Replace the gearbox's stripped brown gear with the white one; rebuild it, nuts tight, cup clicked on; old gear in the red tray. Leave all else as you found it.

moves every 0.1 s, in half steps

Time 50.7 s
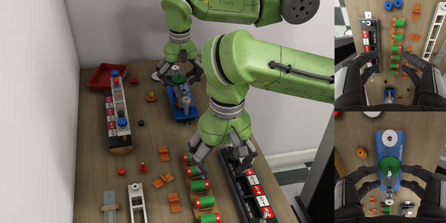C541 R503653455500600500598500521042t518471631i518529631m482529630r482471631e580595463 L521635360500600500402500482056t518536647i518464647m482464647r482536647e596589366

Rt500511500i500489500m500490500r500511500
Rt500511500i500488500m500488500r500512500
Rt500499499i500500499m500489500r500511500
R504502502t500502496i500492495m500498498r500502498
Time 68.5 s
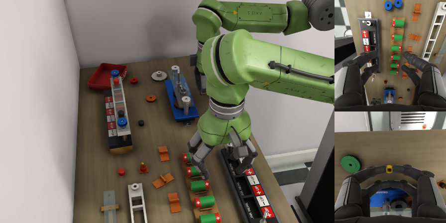C541 R524667461501600500517500402008t518487630i518511631m482506629r482496630e600601465 L521635360500600500402500482056t518536647i518464647m482464647r482536647e596589366

R502542500
R502536500
R502524500t501508496i500486491
R502510500
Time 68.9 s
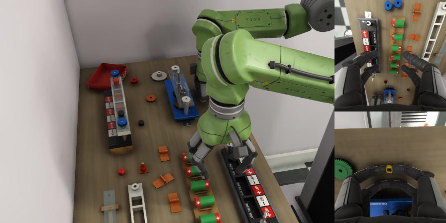C541 R524673461500600500517500402008t518487630i518511631m482506629r482496630e600602465 L521636360500600500402500482056t518536647i518464647m482464647r482536647e596589366

hold
hold
Rt500504498i500493496m500494497r500506497
Rt499500500i500499500m500499500r500501500
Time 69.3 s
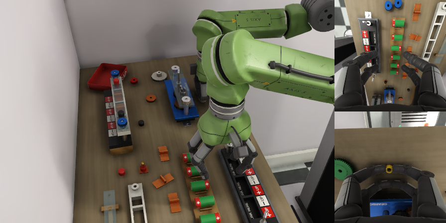C541 R524673461500600500517500402008t519486631i518511631m482507629r482495630e600602465 L521635360500600500402500482056t518536647i518464647m482464647r482536647e596589366

Rt500499500i500501500m500501500r500499500
Rt500498500i500501500m500501500r500499500
Rt500498499i500502499m500502499r500498499
Rt500497499i500503499m500502499r500497499
Rt500492500i500509500m500510500r500487500
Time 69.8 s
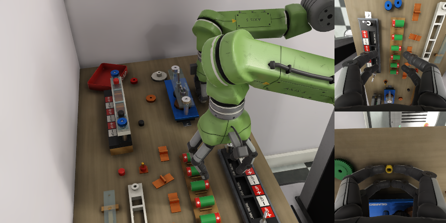C541 R524674461500600500517500402015t519483630i518514630m482509629r482492630e600602465 L521636360500600500402500482056t518536647i518464647m482464647r482536647e596589366

Rm500512501r500486501
Rt500497500
hold
Rt500501500
